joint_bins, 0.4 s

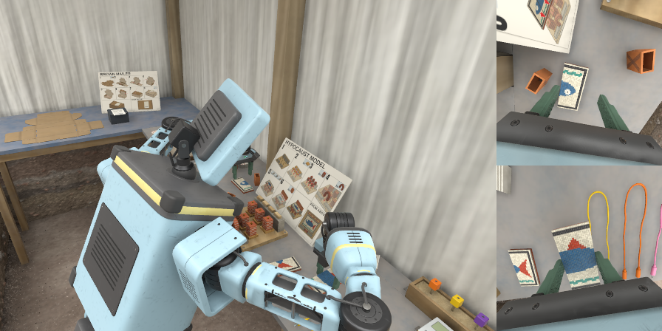R joints 127 76 -97 126 -87 91 57, 393 -351 946, 0 0 -100, -12 -99 1, 58. L joints 127 42 -106 77 -80 83 -67, 599 310 933, 0 0 -100, -98 17 0, 72. Torso joints 403. Base. Camera -292 -731 1738, 58 65 -48, 76 -65 4

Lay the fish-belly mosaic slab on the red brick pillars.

129 71 131 128 135 123 186 112 122 123 128 108 128 126 113 166 128 128 128 128
